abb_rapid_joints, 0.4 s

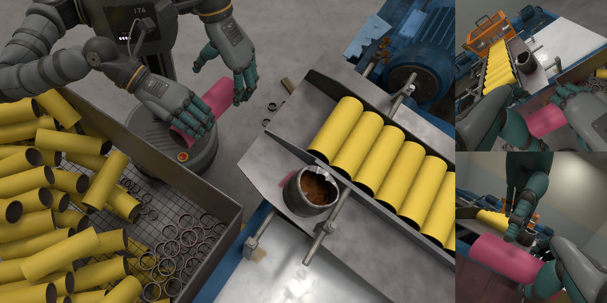R joints 94 20 -68 101 69 -56 43, 457 130 403, 15 43 -89, 65 64 41, 52, tips 15 11 125, 21 78 125, 4 78 125, -13 78 121, -28 90 109. L joints -22 144 53 93 117 -92 89, 420 180 465, -6 -26 -96, -69 -68 23, 92, tips 15 7 124, 21 -100 125, 4 -100 125, -12 -101 122, -28 -100 104. Torso joints 509. Camera 845 125 981, -46 8 -88, 17 99 1
T_ROB_R: MoveAbsJ [93.9,20.4,-68.1,100.8,68.6,-56.3,43.0], vmax, fine, tool0;
T_ROB_R: g_MoveTo 52.2;
T_ROB_R: Set_thumb [14.7,11.1,124.6];
T_ROB_R: Set_index [20.6,78.4,125.5];
T_ROB_R: Set_middle [3.9,78.1,125.2];
T_ROB_R: Set_ring [-12.8,77.8,121.3];
T_ROB_R: Set_little [-27.8,90.2,108.9];
T_ROB_L: MoveAbsJ [-21.7,144.4,52.9,92.9,117.1,-91.7,88.9], vmax, fine, tool0;
T_ROB_L: g_MoveTo 91.8;
T_ROB_L: Set_thumb [15.3,6.7,124.2];
T_ROB_L: Set_index [21.0,-100.0,125.4];
T_ROB_L: Set_middle [4.1,-100.4,125.2];
T_ROB_L: Set_ring [-12.4,-100.7,121.5];
T_ROB_L: Set_little [-28.1,-100.4,104.4];
Set_torso [508.8];

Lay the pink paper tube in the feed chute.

T_ROB_R: MoveAbsJ [93.9,20.4,-68.0,100.7,68.8,-56.3,42.9], vmax, fine, tool0;
T_ROB_R: g_MoveTo 37.5;
T_ROB_R: Set_thumb [15.7,29.1,122.6];
T_ROB_R: Set_index [21.2,68.5,124.2];
T_ROB_R: Set_middle [4.1,72.3,124.2];
T_ROB_R: Set_ring [-12.6,74.5,120.8];
T_ROB_R: Set_little [-27.7,90.3,109.0];
T_ROB_L: MoveAbsJ [-22.9,143.0,54.6,95.4,115.4,-90.9,91.0], vmax, fine, tool0;
T_ROB_L: g_MoveTo 87.8;
T_ROB_L: Set_thumb [15.3,2.6,124.2];
T_ROB_L: Set_index [21.0,-97.0,125.4];
T_ROB_L: Set_middle [4.1,-97.4,125.2];
T_ROB_L: Set_ring [-12.4,-97.7,121.5];
T_ROB_L: Set_little [-28.0,-100.4,104.4];
